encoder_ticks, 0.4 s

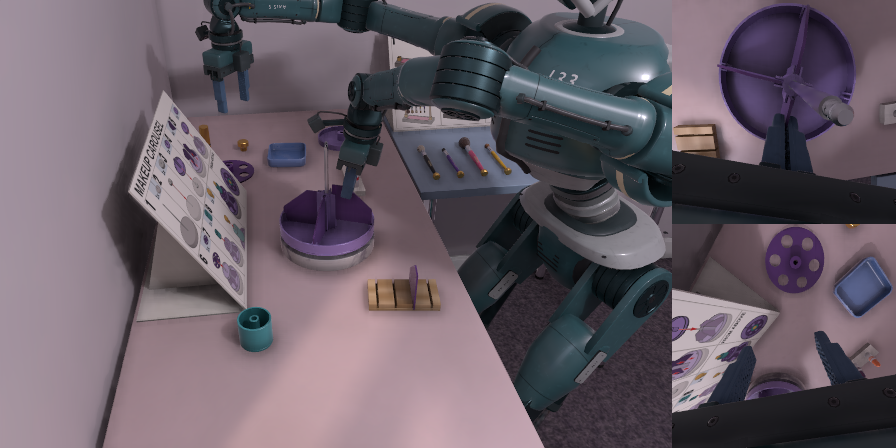R joints 103 63 -95 68 -88 99 -123, 500 -492 976, -1 -2 -100, -79 -61 2, 66. L joints 110 -17 -111 84 -76 61 61, 357 -184 883, 15 -11 -98, -60 -80 0, 2. Torso joints 332. Base. Camera 731 677 1441, -31 -77 -56, -93 38 0
3220,2766,964,2827,1049,3171,654,66,3299,1849,785,3008,1179,2741,2744,2,332,0,0,2048

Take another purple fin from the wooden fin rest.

3220,2766,964,2827,1049,3171,653,66,3271,1839,763,2996,1167,2725,2743,0,332,0,0,2048
